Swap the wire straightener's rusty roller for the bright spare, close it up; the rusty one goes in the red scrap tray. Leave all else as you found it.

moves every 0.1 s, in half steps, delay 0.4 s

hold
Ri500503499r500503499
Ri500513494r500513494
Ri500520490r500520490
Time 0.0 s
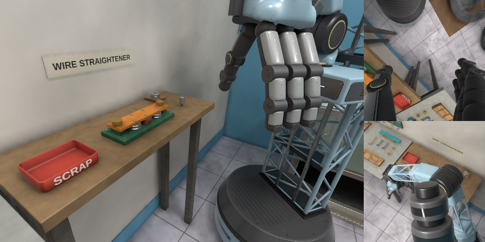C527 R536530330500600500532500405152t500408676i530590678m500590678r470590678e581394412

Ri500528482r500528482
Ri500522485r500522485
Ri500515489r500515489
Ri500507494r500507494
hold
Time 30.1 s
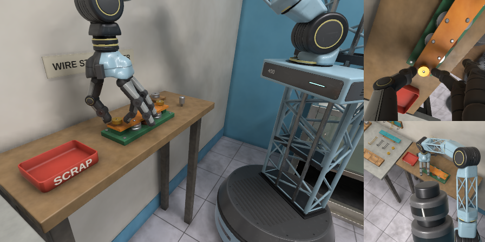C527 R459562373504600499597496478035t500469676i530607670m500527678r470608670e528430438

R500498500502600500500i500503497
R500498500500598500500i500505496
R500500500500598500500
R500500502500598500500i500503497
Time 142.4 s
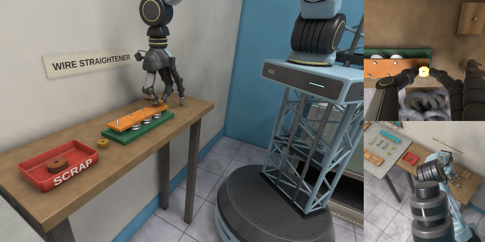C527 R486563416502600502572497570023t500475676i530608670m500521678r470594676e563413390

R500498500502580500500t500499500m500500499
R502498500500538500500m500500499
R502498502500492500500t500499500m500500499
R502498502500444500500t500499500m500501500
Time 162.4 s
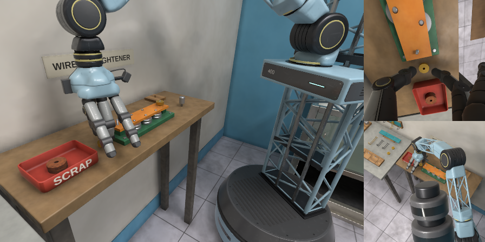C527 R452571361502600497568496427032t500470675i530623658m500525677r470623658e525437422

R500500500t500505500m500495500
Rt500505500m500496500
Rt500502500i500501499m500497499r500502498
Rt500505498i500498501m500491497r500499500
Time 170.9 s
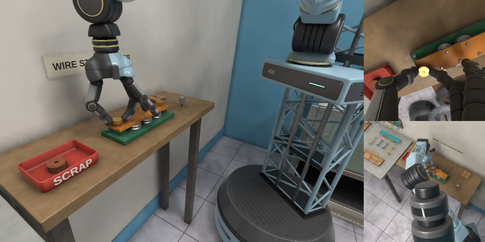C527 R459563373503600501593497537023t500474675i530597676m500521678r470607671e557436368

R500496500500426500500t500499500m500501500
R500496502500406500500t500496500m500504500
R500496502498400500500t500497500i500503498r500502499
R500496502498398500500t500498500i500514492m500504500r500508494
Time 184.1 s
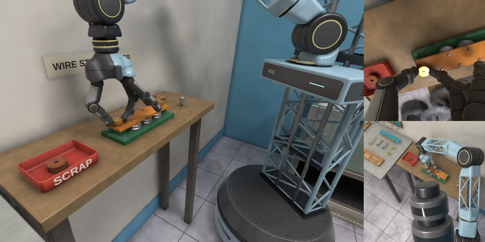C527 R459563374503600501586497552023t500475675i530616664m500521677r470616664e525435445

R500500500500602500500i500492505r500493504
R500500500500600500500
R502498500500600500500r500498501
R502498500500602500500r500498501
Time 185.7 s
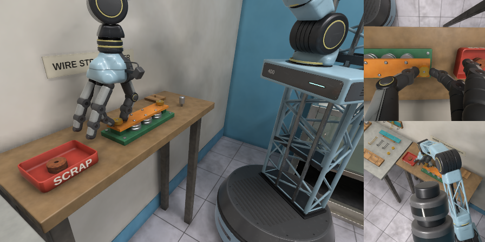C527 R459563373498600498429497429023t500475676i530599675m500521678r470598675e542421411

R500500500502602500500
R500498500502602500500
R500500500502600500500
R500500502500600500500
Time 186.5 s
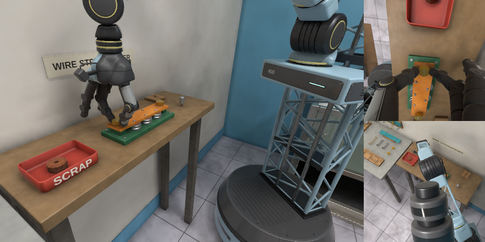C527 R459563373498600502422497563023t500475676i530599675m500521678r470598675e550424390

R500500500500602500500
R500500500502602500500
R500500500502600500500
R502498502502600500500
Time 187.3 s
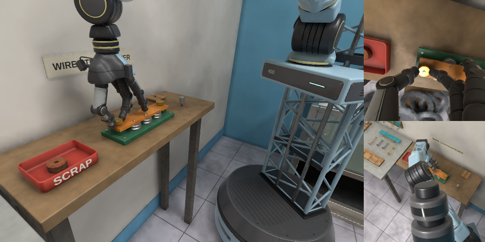C527 R459563373502600503554497584023t500475676i530599675m500521678r470598675e555432373

R502498500502566500500t500499500m500501500
R502498500500522500500
R500498502500478500500t500499500m500501500
R499496504500438500500
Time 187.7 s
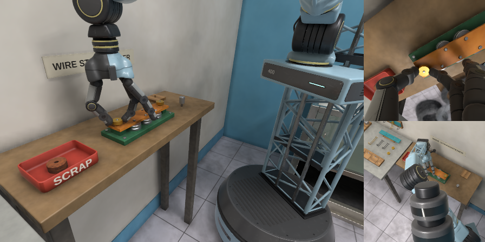C527 R459563373503600500596497528023t500475676i530599675m500521678r470598675e557437367

R500496500500414500500t500496500m500504500
R500496500500402500500t500495499i500510494m500506499r500511494
R500496500500398500500t500495499i500514491m500506500r500516490
R502498500498398500500t500498499i500515490m500503500r500519487e491478533
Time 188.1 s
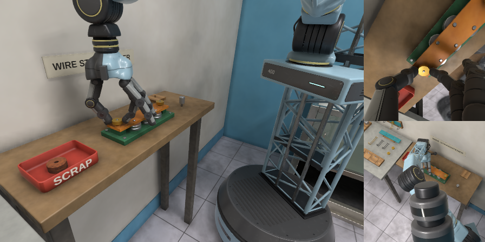C527 R459563373503600500598497520026t500473676i530599675m500523678r470598675e557436367

R500496500498398500500i500514490r500516488
R500498500500398498500t500501500i500512490r500511491
R500498500500398500500i500509493r500507494
R500500500500400500500
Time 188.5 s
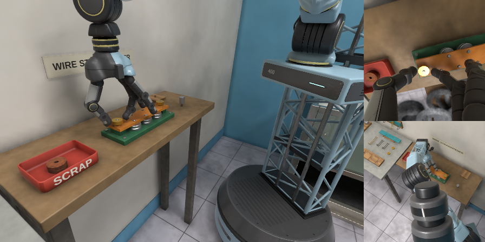C527 R459562373502600503561497579036t500468676i530609669m500528678r470609669e555431374

R500500502498400500500i500503498
R500498500498398500500r500501499
R500500500500398500500
R500498500500398500500
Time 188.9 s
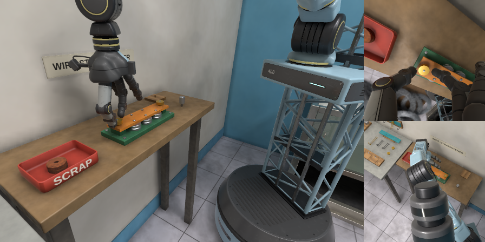C527 R459562373500600503492497600036t500469675i530623658m500528678r470623658e553426382

R500500500500400498500
R500500502498400498500
R500500500498400500500
R502498500498398500500
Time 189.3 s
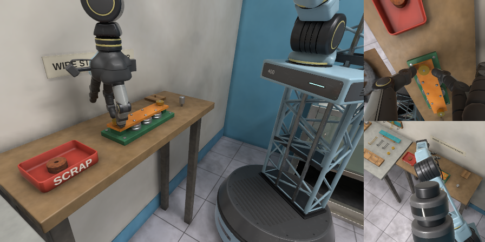C527 R459562373497600503427496568036t500469675i530624657m500528678r470624657e550422392

R502500500498398500500
R500500500498400500500
R500500502500400500500
R500500500500398500500
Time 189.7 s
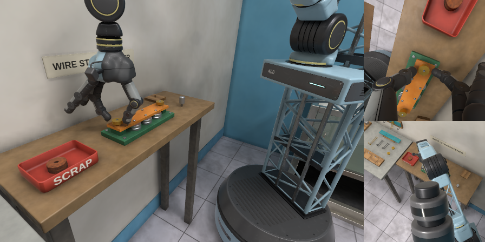C527 R459562373497600501400497502036t500469675i530624657m500528678r470624657e546420402

R500500500498398500500
R500500500498400498500
R500500502500400498500
R500500500500398500500
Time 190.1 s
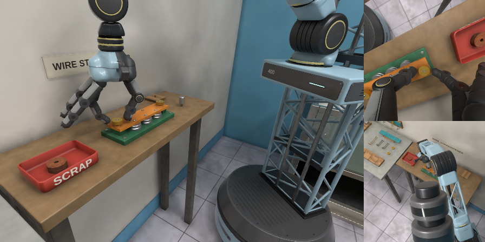C527 R459562373497600499425497435036t500469675i530624657m500528678r470624657e542420412

R500500500498398500500
R500500502498400500500
R500500500500400500500
R500500500500398500500
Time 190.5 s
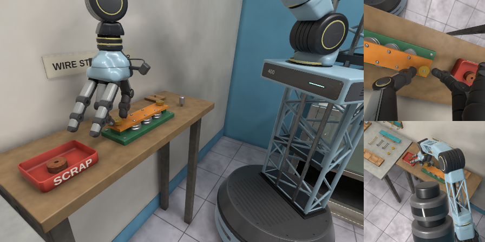C527 R459562373499600497488497401036t500469675i530624657m500528678r470624657e537422423

R502500500498398500500
R500504502498400500500
R500504500500400500500
R500504498500398500500
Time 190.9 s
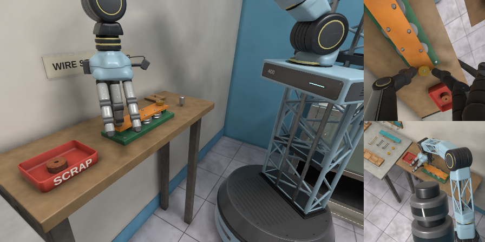C527 R459562373501600498558497418036t500469675i530624657m500528678r470624657e533425432

R502504500500398500500
R500502502500400500500m500499500
R500502500500400500500t500504500m500496500
R500504498500402500500t500508500
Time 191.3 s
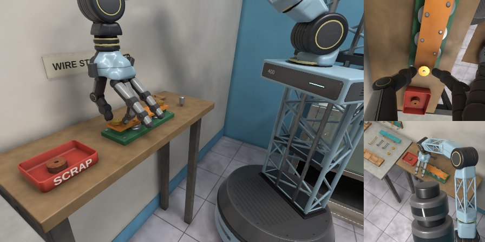C527 R460562373503600499598497478036t500469676i530624657m500528678r470624657e528430439

R500504502500430500500t500504500m500496500
Rt500501500m500496500
R502500500t500498500m500496500
Rm500496500
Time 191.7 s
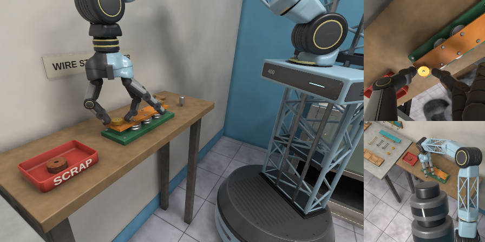C527 R459563374503600502587497549033t500470675i530624657m500527678r470624657e524436446

R502500500500500498500t500503499i500499500m500497499r500499501
Rt500508498i500496503m500492497r500495505
R500500500500510500500t500512497i500493506m500487495r500493506
R500500500500538502500t500513496i500492506m500484494r500493506
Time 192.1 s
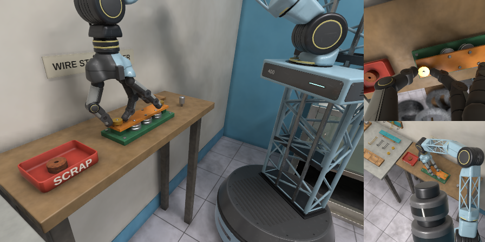C527 R459563374502600502574497567027t500472676i530624657m500522678r470624657e524436447

R500498500500566500500t500513496i500492506m500483494r500492506
R500498500500586500500i500492506r500492506
R500498500500596500500i500492505r500492506
R500498500500600500500i500492505r500492505
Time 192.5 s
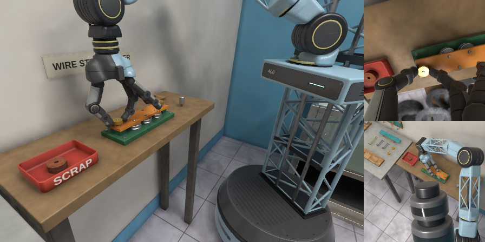C527 R459564374503600502578497563023t500474675i530620661m500521677r470619662e524436446

R500498500500600500500i500492505r500492505
R500498500502600500500i500492505r500493504
R500498500502600500500i500492505r500493504
R500498500500600500500i500492504
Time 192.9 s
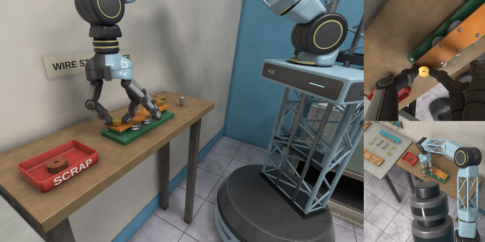C527 R459564373503600500600497505023t500474675i530610668m500520677r470611668e527431440

R502498502500600500500
R500498500500600500500r500497501
R502498500502602500500i500497501
R502498500502602500500r500497501
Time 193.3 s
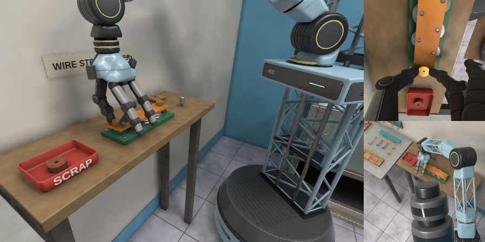C527 R459564373502600498578497438023t500475675i530600674m500520677r470602673e531427432

R502498500502600500500r500496501
R502500500500600500500
R502498500500600500500
R502498500500600500500
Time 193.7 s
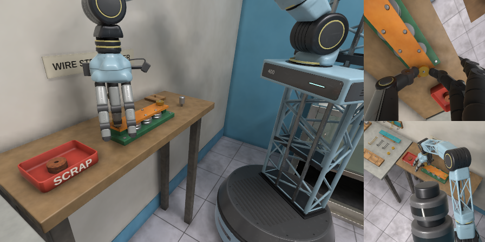C527 R459563373500600497517497401023t500475675i530595676m500521677r470598675e536423424

R502498500502600500500
R502498500502600500500
R500498500502600500500
R502498500500600500500
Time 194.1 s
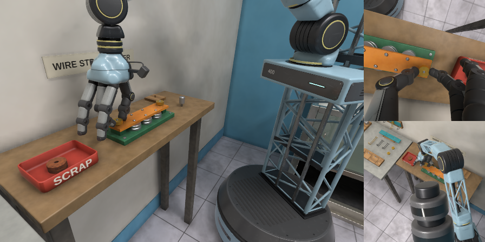C527 R459563373498600497447496415023t500475675i530594676m500521677r470594676e541421414

R502498500500600500500
R502498500500600500500
R500498500502600498500
R500498500502600500500
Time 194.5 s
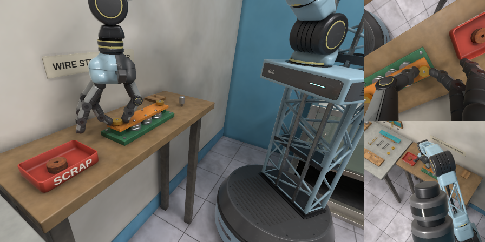C527 R459563373496600499404496472023t500475675i530594676m500521678r470594676e545421404

R502498500502600500500
R502498500500600500500
R500500500500600500500
R500498500502600500500
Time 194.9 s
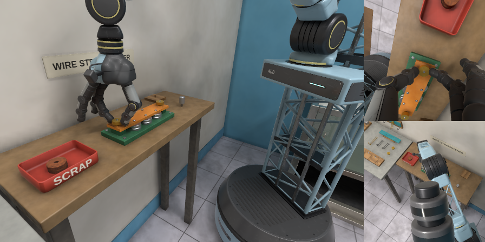C527 R459564373498600502409497542022t500475675i530594676m500521678r470594676e549423393

R500498500502592500500
R500498500500582500500
R500498500500570500500
R500498500500560500500
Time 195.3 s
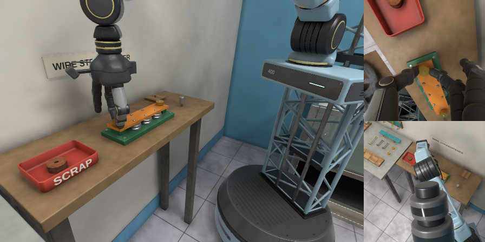C527 R459564373499600503460497592022t500475675i530594676m500521678r470594676e552426384

R500498500502554500500
R502498500502552500500
R500498500500552500500
R500498500500554502500
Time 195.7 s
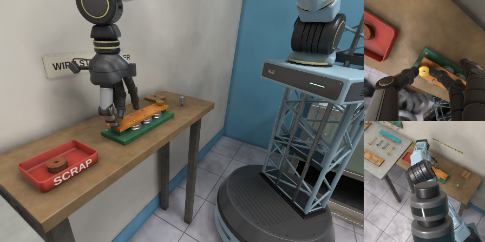C527 R459564373501600503516497599023t500475675i530594676m500521678r470594676e554429378

R500498500500546500500
R500500500500482500500
hold
hold
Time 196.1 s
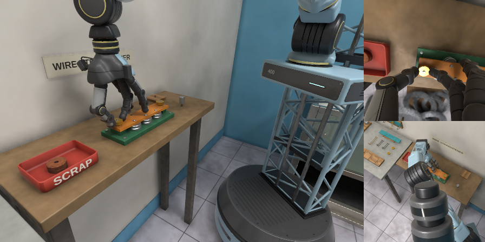C527 R459563373502600502551497586023t500475675i530594676m500521678r470594676e555432374

hold
hold
R500498500t500506498m500490496
Rt500501500m500499500
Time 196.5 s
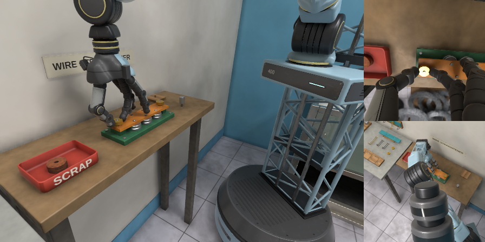C527 R459563373502600502549497587022t500475675i530594676m500521678r470594676e555431375

R500496500t500499500m500501500
R500494502
R502484502t500499500m500500499
R502468500t500499500m500501500
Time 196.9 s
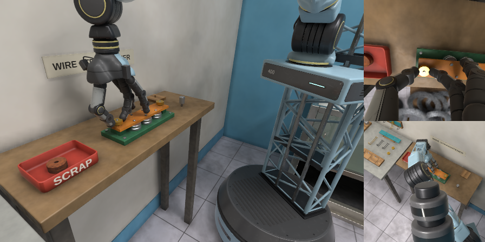C527 R459563373502600502549497587023t500475675i530594676m500522678r470594676e555431375

R500444500t500495500i500506497m500506500r500506498
R500426500t500491500i500518491m500509500r500518491
R500418502t500489500i500520489m500511500r500520489
R500420498t500492500i500518488r500518489
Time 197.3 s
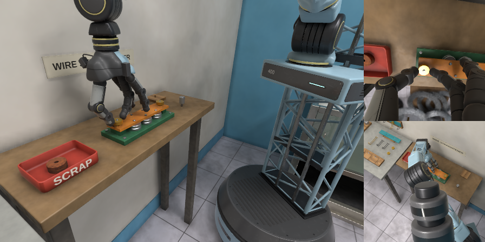C527 R459560373502600502549497587025t500474676i530594676m500523678r470594676e556429375

R500436500i500512491m500505500r500514490
R500456500i500510492r500510492
R500480502i500507494
Rr500503497
